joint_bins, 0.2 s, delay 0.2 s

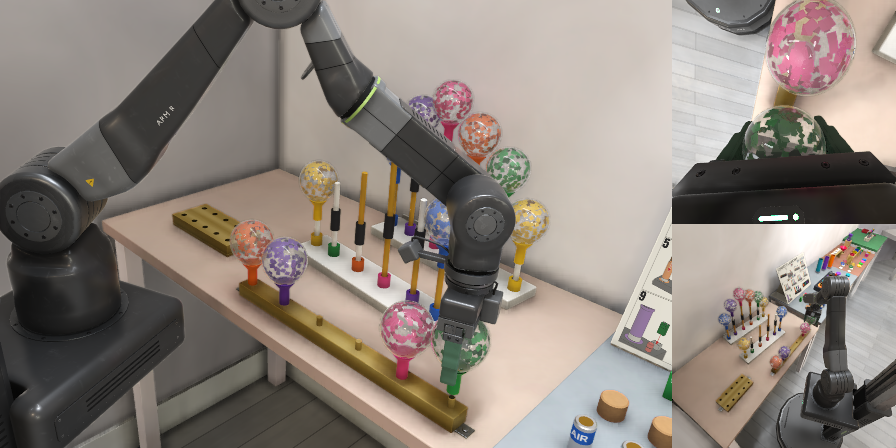R joints 68 53 74 0 53 22, 218 -555 115, 0 0 -100, 100 0 0, 80. Torso joints 458. Base. Camera -518 -669 661, 83 35 -43, 41 -91 4

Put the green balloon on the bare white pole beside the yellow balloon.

116 117 126 128 140 137 179 128 128 128 128
